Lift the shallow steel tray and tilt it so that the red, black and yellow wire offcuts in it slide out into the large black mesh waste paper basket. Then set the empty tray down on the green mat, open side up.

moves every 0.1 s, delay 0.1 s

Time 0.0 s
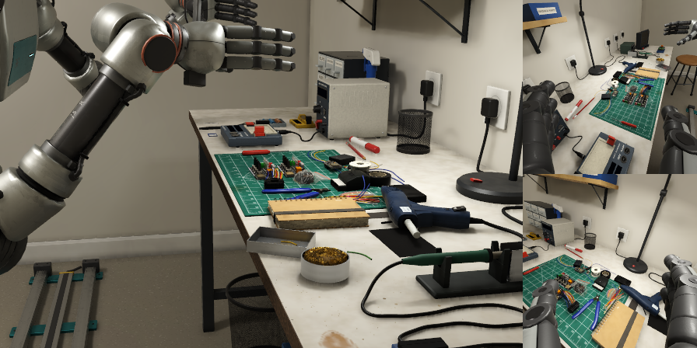C515 R496522511576520562565475429126t500425645i523574647m500574647r477574647e407573444 L479511659563527427423517439126t500576645i523426647m500426647r477426647e386555687

hold
Rr500503499
Rr500511495
Rr500517491
Rr500521487
Rr500516489
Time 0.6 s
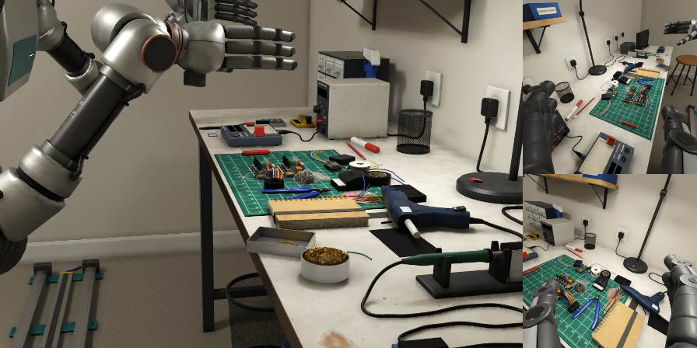C515 R496522511576520562565475429126t500425645i523574647m500574647r477586641e407573444 L479511659563527427423517439126t500576645i523426647m500426647r477426647e386555687

Rr500511492
Rr500507495
hold
Rt500501500r500502498
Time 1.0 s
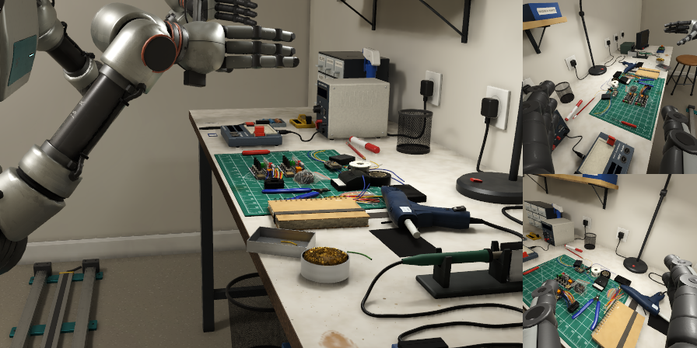C515 R496522511576520562565475429126t500424645i523574647m500574647r477601630e407573444 L479511659563527427423517439126t500576645i523426647m500426647r477426647e386555687

R500502497500502502500t500506500i500494500m500494500r500501499
R501506493500506506500t500511500i500489500m500489500
R502511489500511510500t500511500i500489500m500489500
R503516485500515513500t500510499i500490499m500490499
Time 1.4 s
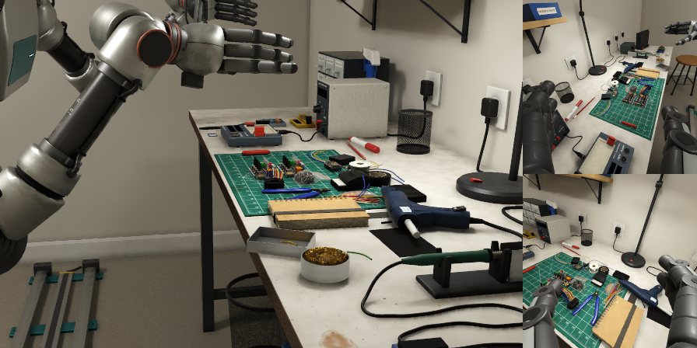C515 R497525508579526555561481423112t500434645i523563647m500563647r477601631e407573444 L479511659563527427423517439126t500576645i523426647m500426647r477426647e386555687

R503519482500518516500t500508499i500491499m500491499e509500505
R504520481501520518500t500506500i500496500m500496500
R504520480501520518500t500502500
R504520479500520518500t500500501i500496501m500496501r500501499
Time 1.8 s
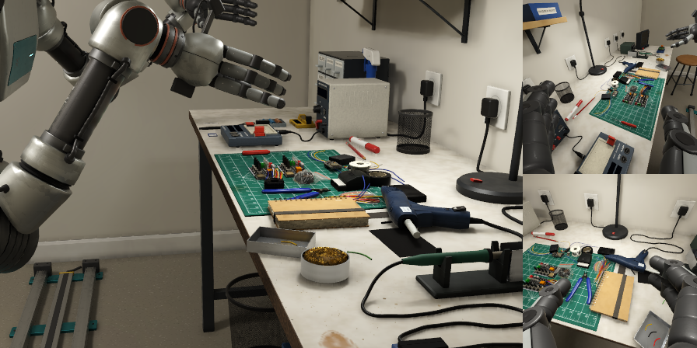C515 R499533500583544535542494409098t500441645i523556647m500556647r477601631e410573446 L478511659563527427423517439126t500576645i523426647m500426647r477426647e386555687

R505520479500520519500t500498500i500497500m500497500r500502498e524488496
R505521480500520519500t500504500e525480486
R505521480500520519500t500506500i500497500m500497500r500501499e523474479
R505521479500520519500t500503500i500501500m500501500r500502498e522473480
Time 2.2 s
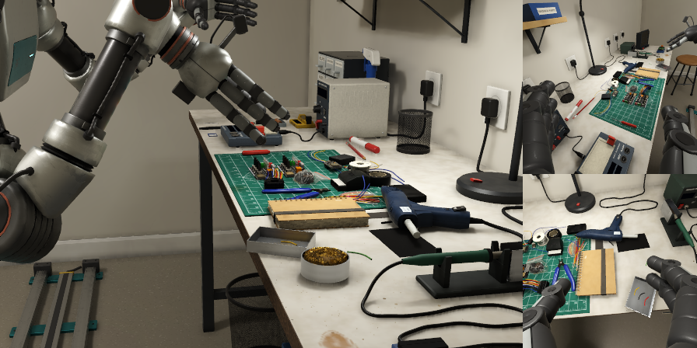C515 R501543490574566511513503401094t500442645i523553647m500553647r477600631e419568443 L479511659563527427423517439126t500576645i523426647m500426647r477426647e386555687

R505527478500519518500t500503500i500498500m500498500e516474480
R506536478500518517500t500500499i500501500m500501500r500504497e508476478
R506539480500515514500e502479479
R504537483500512511500r500502498e498482482
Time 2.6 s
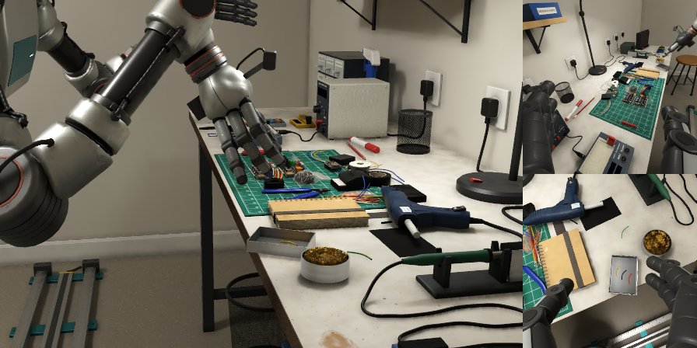C515 R503557480555583493483502401090t500445645i523553647m500553647r477601631e426557434 L479511659563527427423517439126t500576645i523426647m500426647r477426647e386555687

R502530488501508508500r500501499e497485485
R502523492501505505500e498488488
R501514495500503503500e500492493
R500505498
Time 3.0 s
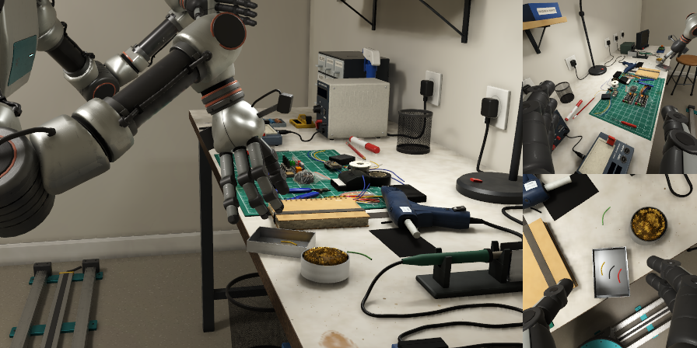C515 R504569475544589487472500404091t500444645i523553647m500553647r477603629e425550427 L478511659563527427423517439126t500576645i523426647m500426647r477426647e386555687

R500501500
R500500500500500500500
Rt500502501
R501503500t500505501i500496500m500496500
R503507500e500497497
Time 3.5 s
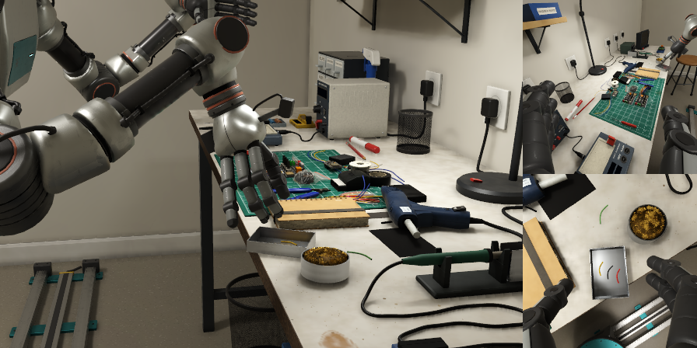C515 R504570475543589487471500404090t500445645i523553647m500553647r477603629e425549426 L479511659563527427423517439126t500576645i523426647m500426647r477426647e386555687

R505512500t500501500i500501500m500501500e500493495
R506516500t500504500i500498500m500498500r500498501e499495496
R504518500t500500499r500500499e497501499
R502517500t500501500i500498500m500498500r500501500e495505500
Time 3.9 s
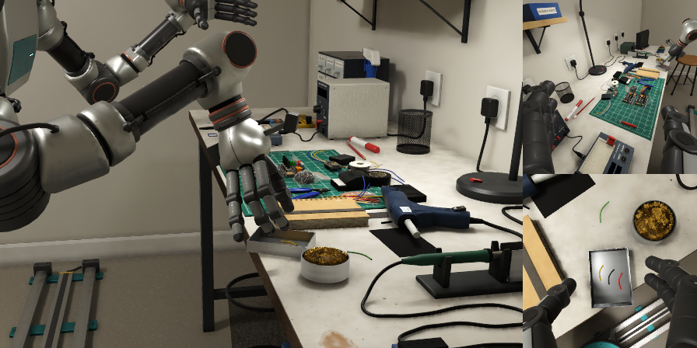C515 R506576475543589487471500404085t500448645i523551647m500551647r477601630e425547425 L479511659563527427423517439126t500576645i523426647m500426647r477426647e386555687

R500515500t500507500i500494500m500494500r500499502
R500512500t500502500i500499500m500499500r500501500
R500509500t500507500i500495500m500495500r500496503
R500506500t500498500i500502500m500502500r500501499
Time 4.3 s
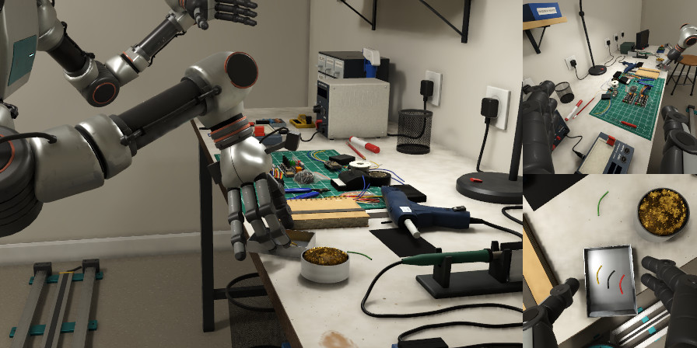C515 R506582475543589487471500404077t500452645i523547647m500547647r477601630e423549425 L479511659563527427423517439126t500576645i523426647m500426647r477426647e386555687

R500503500r500501499
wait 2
Rt500502500m500499500
Rt500512500m500492500
hold
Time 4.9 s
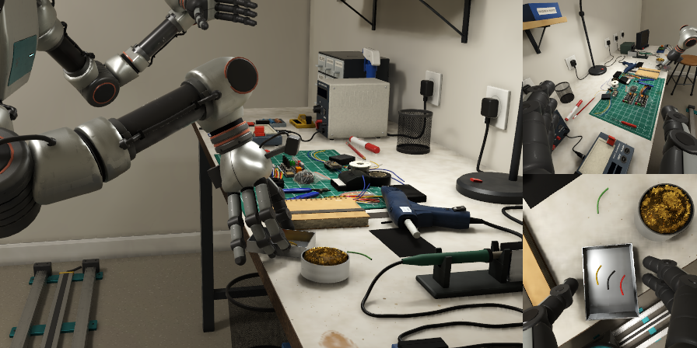C515 R506583475543589487471500404080t500450645i523549647m500548647r477602629e422549425 L479511659563527427423517439126t500576645i523426647m500426647r477426647e386555687

Rm500492500
Rm500492500
Rm500493500
Rt500504499m500492499
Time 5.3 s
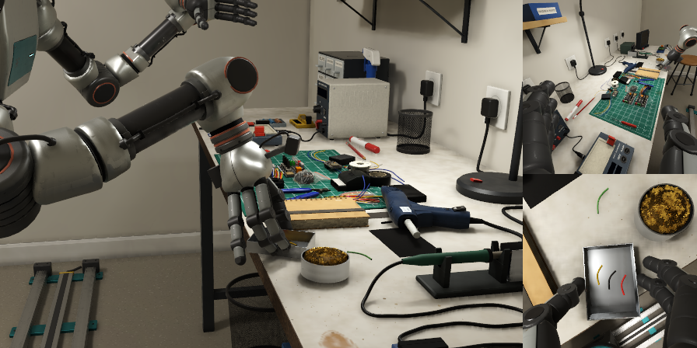C515 R506583475543589487471500404061t500460645i523549647m500539647r477602629e422549425 L479511659563527427423517439126t500576645i523426647m500426647r477426647e386555687

Rt500506498m500492499
Rt500507498
Rt500508498
Rt500509499
hold
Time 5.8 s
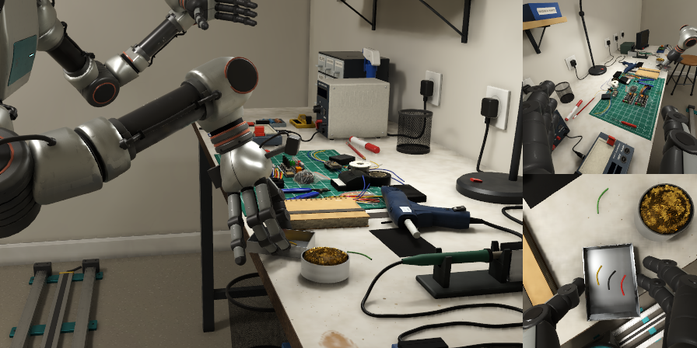C515 R506583475543589487471500404060t500462644i523549647m500539647r477602629e422549425 L479511659563527427423517439126t500576645i523426647m500426647r477426647e386555687

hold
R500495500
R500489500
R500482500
